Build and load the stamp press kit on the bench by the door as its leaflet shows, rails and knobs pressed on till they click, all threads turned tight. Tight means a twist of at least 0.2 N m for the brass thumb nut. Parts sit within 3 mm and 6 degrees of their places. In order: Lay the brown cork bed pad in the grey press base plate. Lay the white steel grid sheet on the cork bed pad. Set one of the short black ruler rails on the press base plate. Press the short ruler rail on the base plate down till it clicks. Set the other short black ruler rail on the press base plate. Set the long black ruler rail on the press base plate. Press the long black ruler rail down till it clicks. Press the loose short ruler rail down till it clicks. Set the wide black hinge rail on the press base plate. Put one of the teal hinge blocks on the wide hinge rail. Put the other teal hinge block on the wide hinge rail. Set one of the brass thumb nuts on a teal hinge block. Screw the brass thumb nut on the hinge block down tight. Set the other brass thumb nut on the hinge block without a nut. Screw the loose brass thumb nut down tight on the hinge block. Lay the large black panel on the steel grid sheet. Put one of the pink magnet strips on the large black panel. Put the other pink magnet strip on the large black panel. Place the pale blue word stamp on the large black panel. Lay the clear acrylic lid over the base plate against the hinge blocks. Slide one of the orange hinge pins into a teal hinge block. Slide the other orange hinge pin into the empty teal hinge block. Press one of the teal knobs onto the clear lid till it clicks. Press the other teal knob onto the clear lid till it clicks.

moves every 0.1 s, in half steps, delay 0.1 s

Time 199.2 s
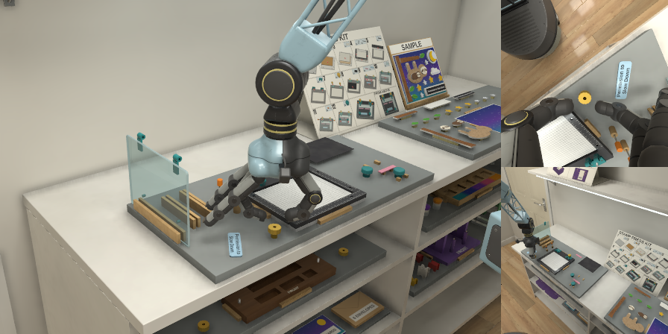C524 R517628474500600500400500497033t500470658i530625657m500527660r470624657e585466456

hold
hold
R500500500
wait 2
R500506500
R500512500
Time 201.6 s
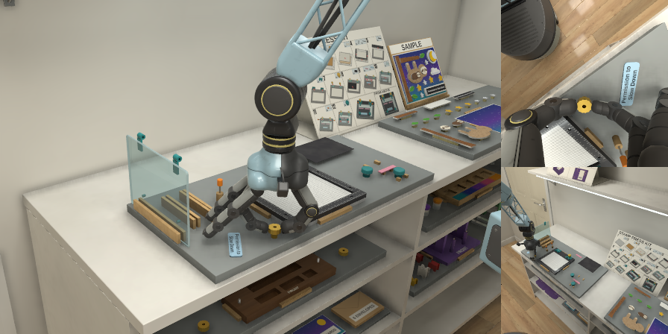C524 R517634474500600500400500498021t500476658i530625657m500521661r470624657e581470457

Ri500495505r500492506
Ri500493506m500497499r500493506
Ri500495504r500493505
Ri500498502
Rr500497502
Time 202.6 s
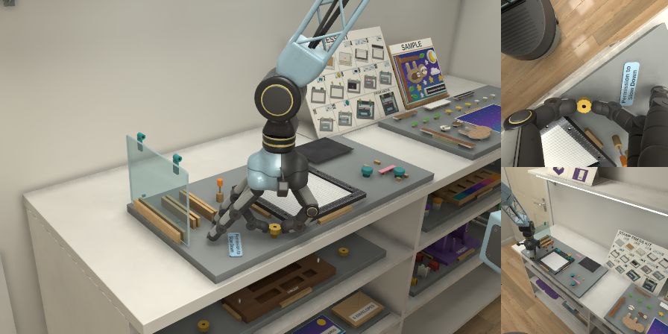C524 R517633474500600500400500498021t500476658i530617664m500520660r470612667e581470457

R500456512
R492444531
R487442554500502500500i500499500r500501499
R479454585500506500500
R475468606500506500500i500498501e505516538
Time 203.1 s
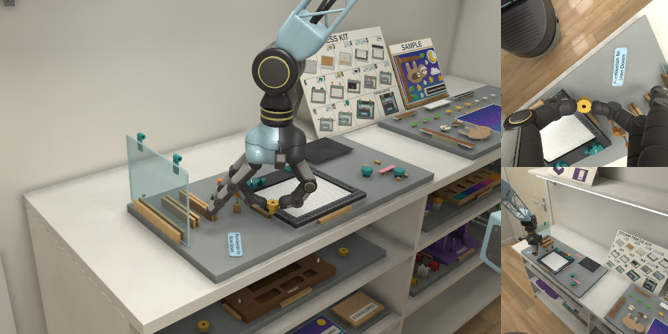C524 R515622482499600501400500499021t500476658i530616664m500520660r470611668e587466457

R471484621500506500500i500495503r500499500e494532549
R470494625500506500500e489540556
R471504621500508500500e485546558
R474510608500506500500e483548553
R479518583500504500500
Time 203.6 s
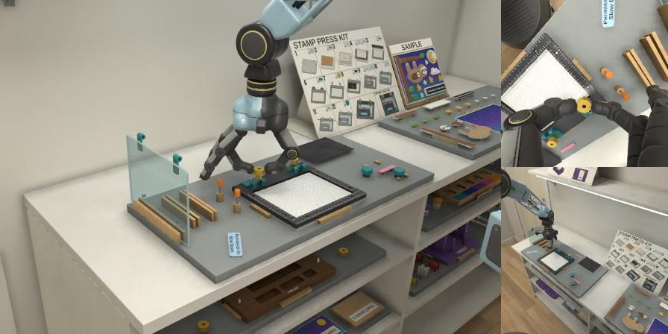C524 R508619511500600500400500505021t500476658i530611667m500520660r470610668e586473470

R485520558
R492520533502502502500
R498516514
hold
hold
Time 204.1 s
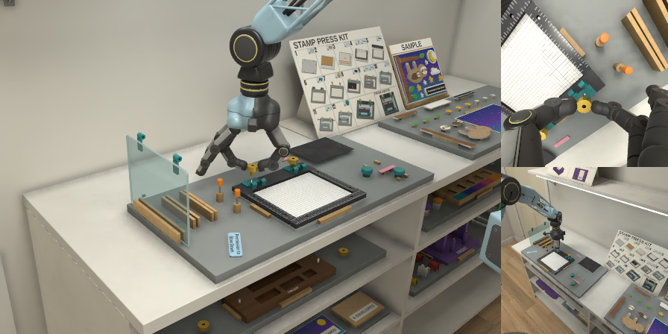C524 R506624522500600500400500507021t500476658i530611667m500520660r470610668e583481477

R500500500
hold
hold
hold
R500506498
R498510498
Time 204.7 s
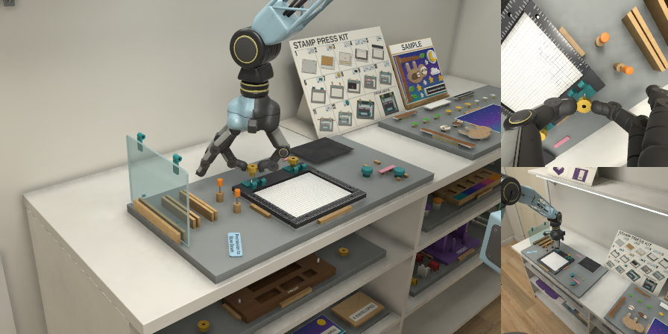C524 R506624522500600500400500507021t500476658i530611667m500520660r470610668e583481477

R498510498
hold
hold
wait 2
R500500502
R500502502
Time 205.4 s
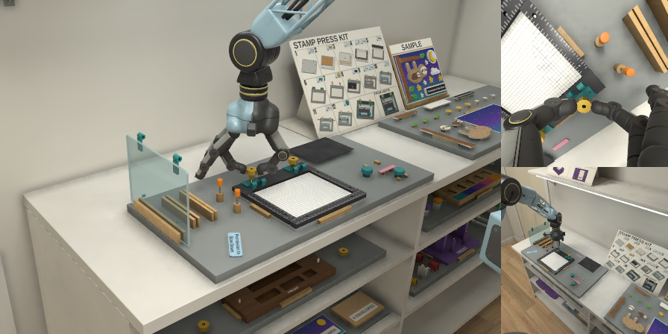C524 R505626522500600500400500507021t500476658i530611667m500520660r470610668e582482477

R500504502
R500506500
R500506500
R500506500
hold
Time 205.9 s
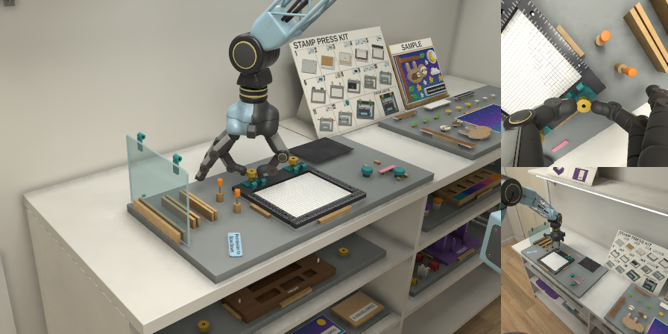C524 R505627522500600500400500507021t500476658i530611667m500520660r470610668e581483478

hold
Rt500501500m500499500
Rt500500501m500499500
Rt500499500m500501500
Rt500499500
Rt500498500m500502500
Rm500502500
Rt500496500m500503500
hold
Rt500498500i500502498m500503500r500503498
Ri500508495r500508494
Rt500501500i500510493r500510493
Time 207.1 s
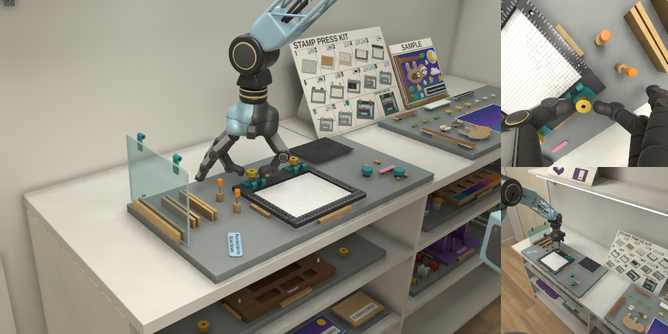C524 R505627522500600500400500507030t500472658i530611667m500525660r470611667e581483478

Ri500509494r500509493
R502496500i500506495r500507495
R502490500i500504496r500505496
R500486500i500502498
R500484500i500504496
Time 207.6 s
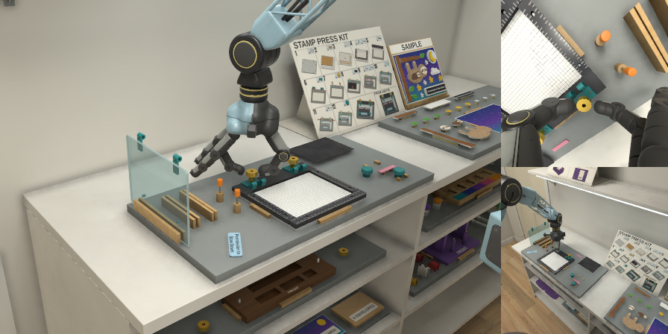C524 R505626522500600500400500507030t500472658i530621660m500526660r470624658e582483478

R500484500i500505496r500501499
R502484500
R496486501501496504500
R488492504499490510500i500501499
R480496505500484514500
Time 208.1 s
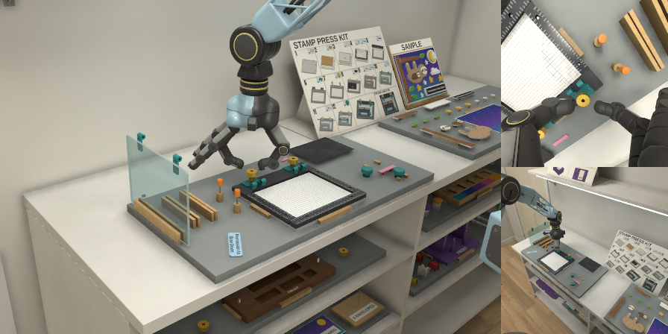C524 R505623522499600501400499506030t500472658i530624657m500526660r470625657e583481477

R476500505500482516500
R480502505500484512500
R490506501
R498508502
R500510500
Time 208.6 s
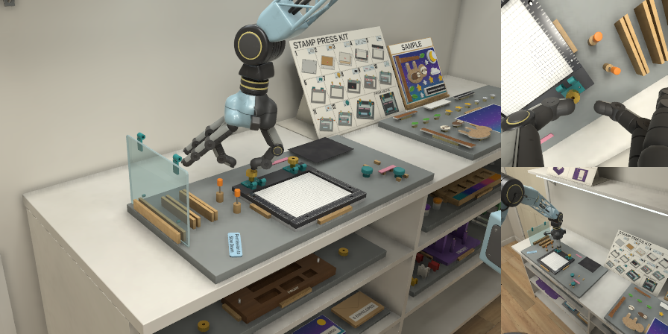C524 R500623523489599500401489494030t500472658i530625657m500526660r470625657e587481481

R505506493
R510506483
R504504471t500499501
R490504469
R475504479t500498502
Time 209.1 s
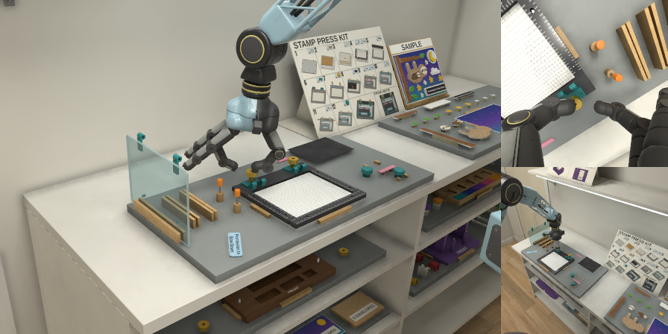C524 R501624521489599500401489494028t500474657i530625657m500526660r470625657e587480480

R465504494t500498502
R469504510500500502500t500498502
R479504525
R496504535
R513504535
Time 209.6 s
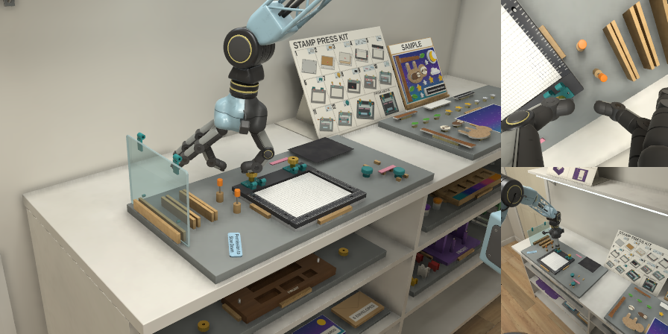C524 R495624521489599500401489494030t500472658i530625657m500526660r470625657e583483480

R529506522
R537504503
R535504487
R522504471
R506504465t500496503
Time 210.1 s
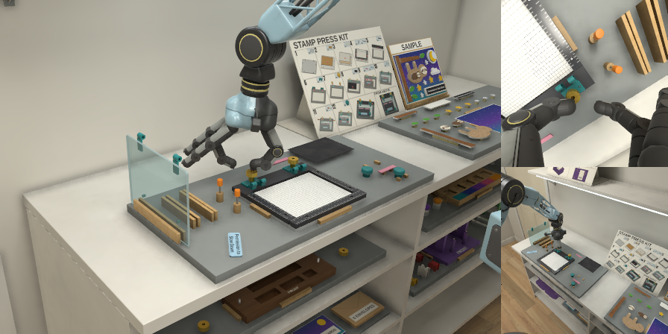C524 R500624524488599500401488494028t500474657i530625657m500526660r470625657e587482482

R487504465t500496503
R475504477t500496503
R467506492
R467506510
R477508527
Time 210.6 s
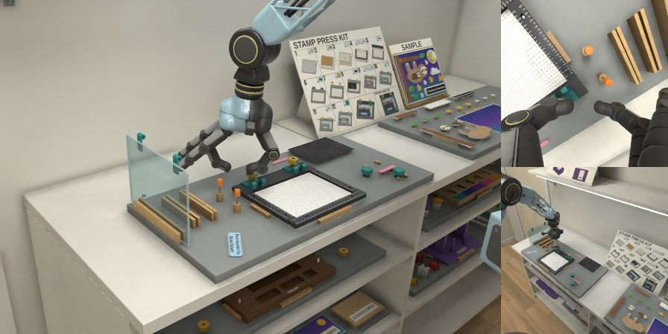C524 R498623518489599500401489494032t500471659i530625657m500526660r470625657e585481479

R496508535
R514508532
R529508520t500499501
R535506506
R535506487
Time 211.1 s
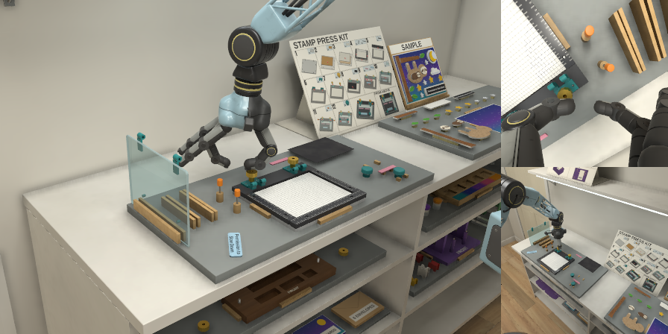C524 R498624524489599500401489494029t500473657i530625657m500526660r470625657e585484482

R523504473
R508504465
R487506465
R473506477
R465506492
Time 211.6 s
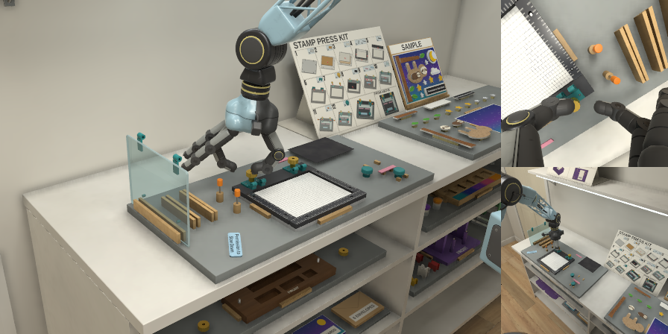C524 R500624519488599500401489494030t500472658i530625657m500526660r470625657e587480480

R467506510t500498502
R479506527t500499502
R496506535t500500502
R515506534
R527506521
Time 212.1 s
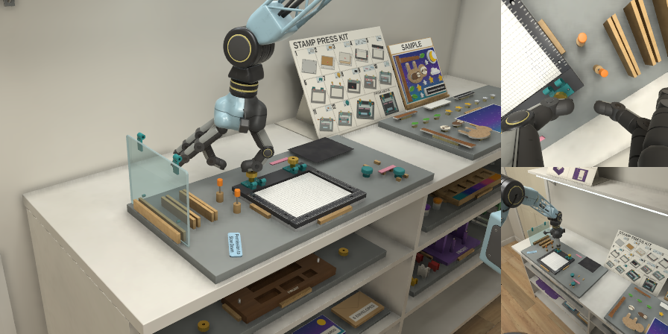C524 R495624523489599500401489494031t500472658i530625657m500526660r470625657e583484481

R535506504
R534506485
R525506473
R508506465t500496502
R487506465
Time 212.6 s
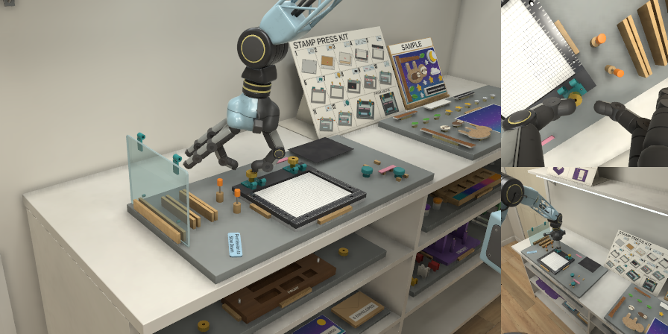C524 R502624522488599500401488494028t500474658i530625657m500526660r470625657e587481481

R473506475t500496502
R465506492
R469506510
R479508527
R496508533
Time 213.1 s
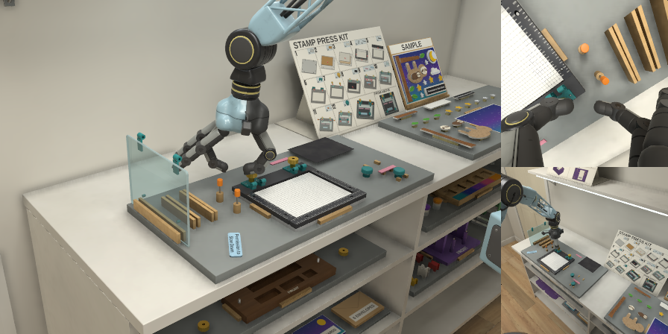C524 R495624519489599500401489494032t500470658i530625657m500526660r470625657e584482479

R513506535
R527506521t500499501
R533506502
R527506490t500498502
R515504490
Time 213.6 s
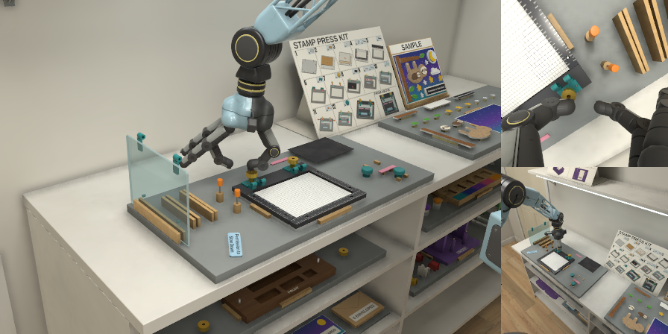C524 R499624524489599500401489494029t500473657i530625657m500526660r470625657e586483482

hold
hold
R508504487
R511504474
R500504466t500496502
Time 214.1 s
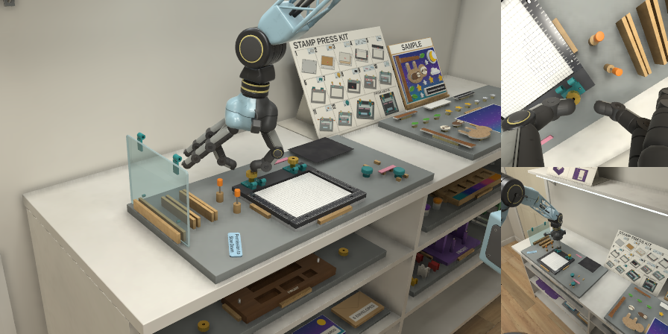C524 R500624523488599500401488494029t500473658i530625657m500526660r470625657e587481482

R482504470t500496502
R470504486
R466506502
R472506520
R486506532t500500501
